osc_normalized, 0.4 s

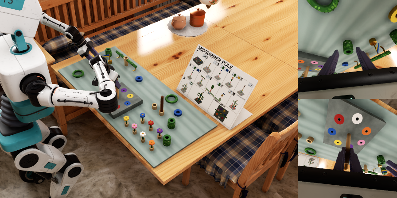R 476 -130 134, 45 17 -88, -36 93 -1, 14. L 514 157 81, 44 -36 -82, 63 78 0, 60. Base. Camera -152 -1432 1351, 40 62 -68, 84 -54 0

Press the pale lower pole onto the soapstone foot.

[-0.005, 0.000, 0.118, 0.000, 0.000, 0.000, 0.99, 0.000, 0.000, 0.000, 0.000, 0.000, 0.000, 0.06, 0.002, 0.000, 0.001]
